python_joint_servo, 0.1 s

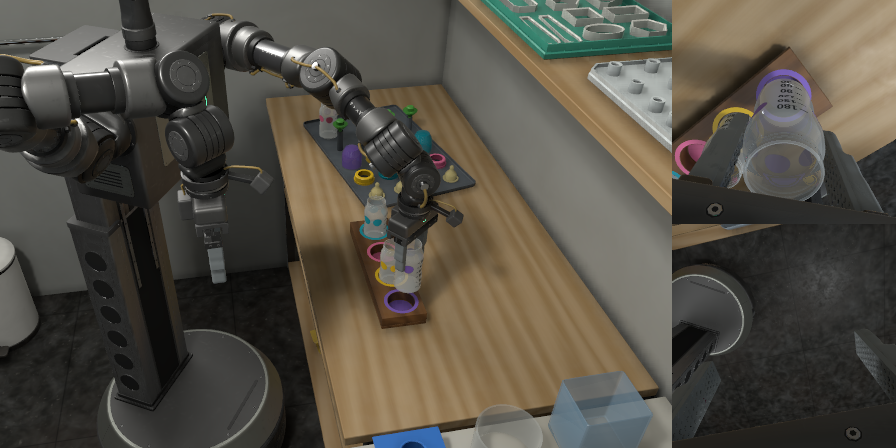R joints 155 48 -135 126 -74 37 -55, 394 -361 1180, 0 1 -100, 53 -85 0, 110. L joints 98 -21 -132 34 -68 41 -51, 636 -15 964, 0 0 -100, -35 -93 0, 56. Torso joints 761. Base. Camera 851 -1063 1855, -27 75 -61, 94 34 1
right.servo_j([2.703, 0.830, -2.357, 2.199, -1.286, 0.637, -0.965])
right.gripper.move(0.110)
left.servo_j([1.716, -0.363, -2.310, 0.596, -1.191, 0.719, -0.886])
left.gripper.move(0.056)
torso.move(0.761)
base.move(0.000, 0.000, 0.000)

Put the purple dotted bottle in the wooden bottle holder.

right.servo_j([2.702, 0.828, -2.357, 2.198, -1.285, 0.637, -0.964])
left.servo_j([1.706, -0.338, -2.265, 0.637, -1.194, 0.659, -0.876])
left.gripper.move(0.052)
base.move(0.000, 0.000, 0.001)
